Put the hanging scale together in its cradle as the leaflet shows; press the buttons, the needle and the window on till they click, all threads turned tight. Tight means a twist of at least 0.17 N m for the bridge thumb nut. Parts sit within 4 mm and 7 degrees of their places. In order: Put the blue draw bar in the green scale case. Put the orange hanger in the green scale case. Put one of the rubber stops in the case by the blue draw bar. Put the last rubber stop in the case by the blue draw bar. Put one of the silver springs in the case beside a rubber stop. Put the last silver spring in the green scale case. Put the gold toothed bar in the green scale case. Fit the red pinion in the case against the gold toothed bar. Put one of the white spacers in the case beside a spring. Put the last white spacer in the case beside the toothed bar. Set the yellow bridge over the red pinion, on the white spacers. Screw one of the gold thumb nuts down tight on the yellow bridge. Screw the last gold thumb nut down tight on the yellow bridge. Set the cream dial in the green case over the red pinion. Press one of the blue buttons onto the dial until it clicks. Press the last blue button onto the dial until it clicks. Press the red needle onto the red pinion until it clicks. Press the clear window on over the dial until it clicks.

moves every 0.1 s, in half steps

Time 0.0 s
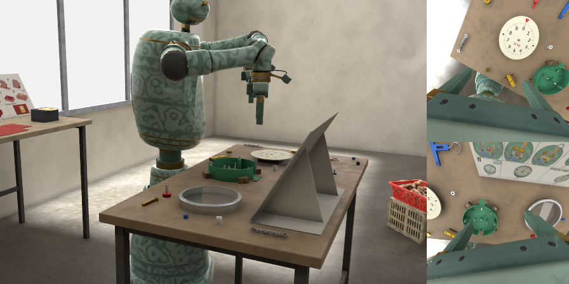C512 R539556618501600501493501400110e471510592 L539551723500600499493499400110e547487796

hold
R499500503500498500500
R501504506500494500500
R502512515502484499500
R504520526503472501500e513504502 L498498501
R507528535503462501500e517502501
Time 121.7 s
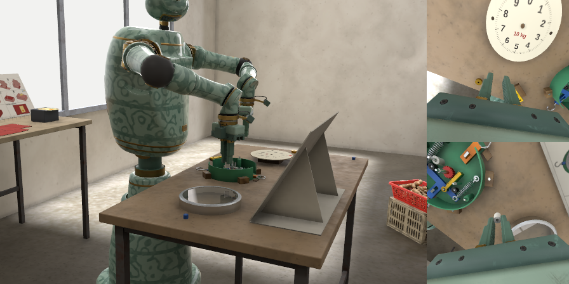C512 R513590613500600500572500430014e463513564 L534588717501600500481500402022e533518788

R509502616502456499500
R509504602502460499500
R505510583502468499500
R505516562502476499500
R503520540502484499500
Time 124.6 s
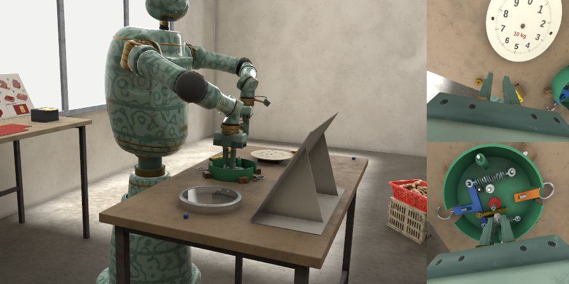C512 R515603640500600501592501461014e483525578 L534588717501600500481500402022e533518788

R500508500
R500508500
R500510500
R500510500
R500510500
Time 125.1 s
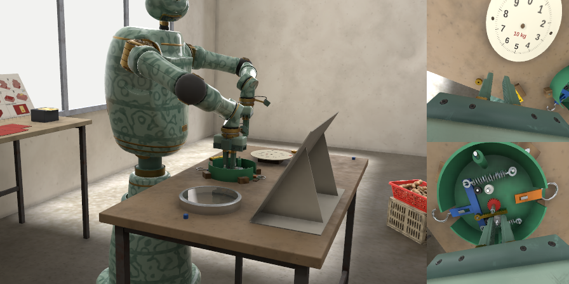C512 R515606640500600501592501461014e483526578 L534588717501600500481500402022e533518788

R498508501
hold
hold
R500500500
hold
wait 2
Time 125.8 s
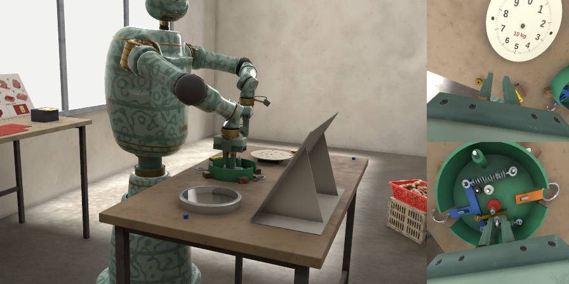C512 R515607640500600501592501461014e483527579 L534588717501600500481500402022e533518788

R500500500500500500510
R500500500500500500506
hold
hold
R498492501 L500498504500498500500
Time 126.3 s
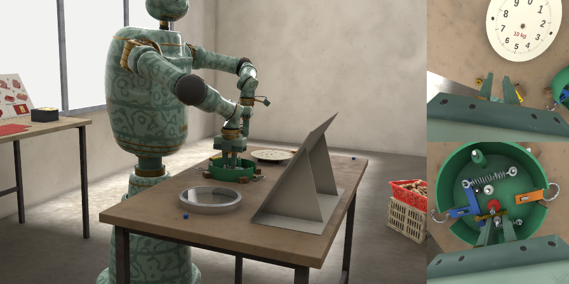C512 R515607640500600501592501461020e483527579 L534588717501600500482500402022e533518788

R498478501 L503498517500494500500
R498462501 L506500534500488500500
R499446505 L510500552500480500500
R497444518500504500500 L515500568500474500500
R493460544500510500500 L519498582500468500500
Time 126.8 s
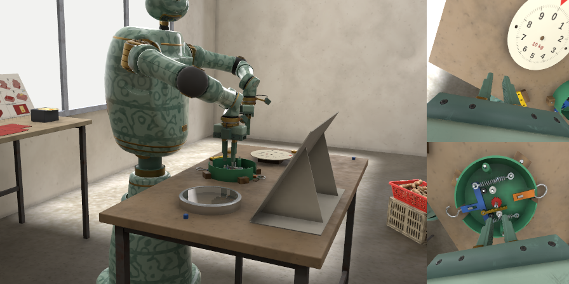C512 R515595643500600501591500459020e484521578 L537588730500600500498500400022e527517798

R492480572500518500500 L522498587500466500500
R489494599497524499500 L519500582500468500500
R487498615497528499500 L515500568500474500500
R485498623500530500500 L514498555500480500500
R484500626500532500500 L510498541500484500500
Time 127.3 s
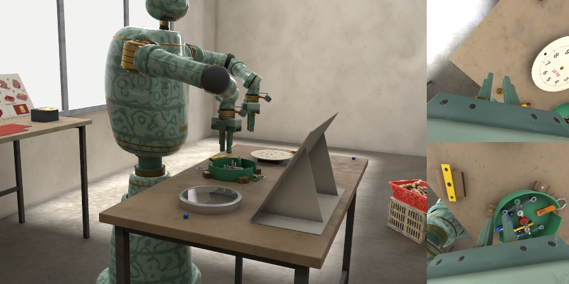C512 R512594671500600500579500438020e501520598 L542587748500600500523500403022e515514812

R486500625500532500500 L506500526500488500500
R487502619500530500500 L503500517502492499500
R488510605502526499500
R489520583502520499500e509524581 L498498501500500500500
R492532556502514499500e499534557
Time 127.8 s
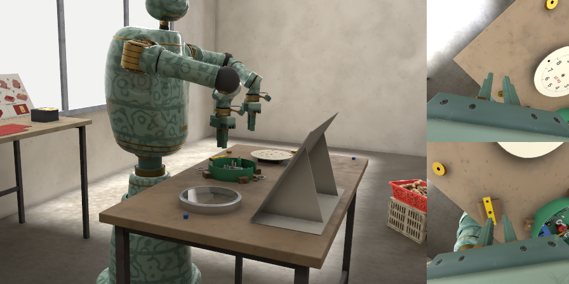C512 R508597698500600500562500422020e510523626 L543587751500600500527500404022e512513814

R494536534502510499500
R498530515
R499520503
hold
R499502498500500500500
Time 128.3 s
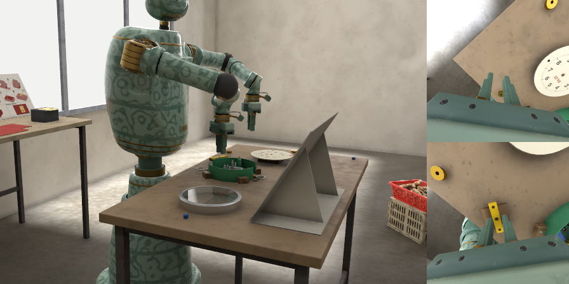C512 R508603701500600500560500420020e509528631 L543587751500600500527500404022e512513815

hold
hold
hold
R500498500500500500510
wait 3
R497504499
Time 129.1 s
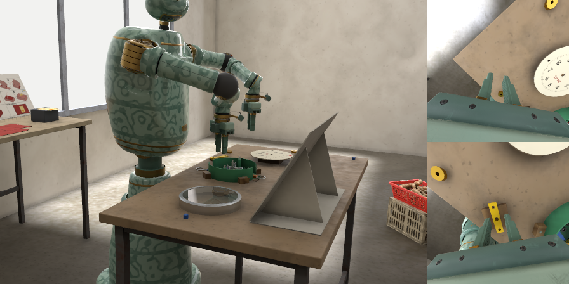C512 R508602701500600500560500420030e509528631 L543587751500600500527500404022e512513815

R491516501500498500500
R488524500
R491524501
R497518499
hold
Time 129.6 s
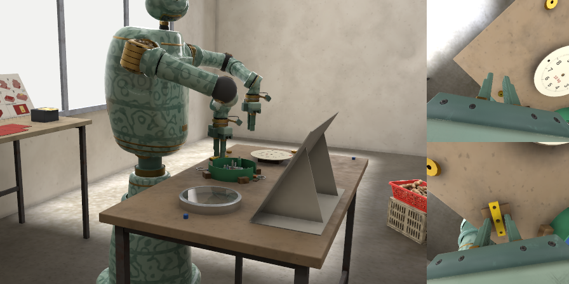C512 R506608701500600500561500420030e508531631 L543587751500600500527500404022e512513815

hold
hold
hold
hold
R498500501500500500482
hold
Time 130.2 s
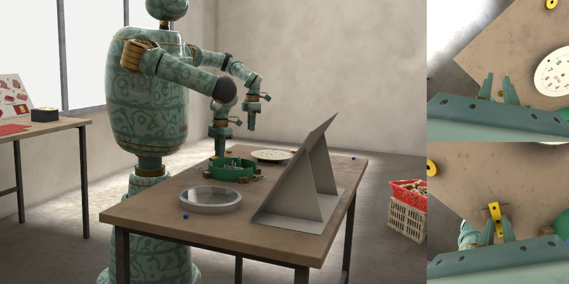C512 R506608701500600500560500420017e508532631 L543587751500600500527500404022e512513815

hold
hold
R500494500500500500492
R499480498
R500464493500498500500
R505446481500494500500
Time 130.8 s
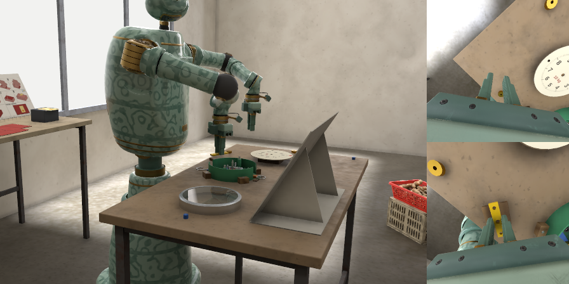C512 R506603700500600500561500421017e509529631 L543588751500600500527500404022e512513815

R510440459500488500500
R515450428500480500500
R521466402500474500500
R524484388501470502500e470490387
R525496385501468502500e459502392
